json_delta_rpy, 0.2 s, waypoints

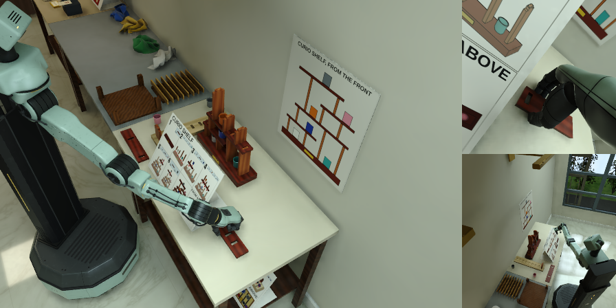R 848 31 799, 0 0 -100, 57 82 0, 50, tips 19 19 149, 31 88 150, 8 88 149, -13 49 74. Base. Camera 1158 -762 2111, -25 65 -72, 92 39 4

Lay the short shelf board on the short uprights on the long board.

{"arm": {"position": {"x": 0.1, "y": 0.0, "z": 16.8}, "rotation": {"roll": 0.2, "pitch": -0.1, "yaw": 0.0}, "grip": 0.31, "thumb": {"thumb_x": 3.0, "thumb_y": 38.1, "thumb_z": -10.0}, "index": {"index_x": -1.6, "index_y": -18.4, "index_z": -4.1}, "middle": {"middle_x": -0.7, "middle_y": -17.9, "middle_z": -5.9}, "ring": {"ring_x": 0.0, "ring_y": 0.5, "ring_z": -3.0}}}
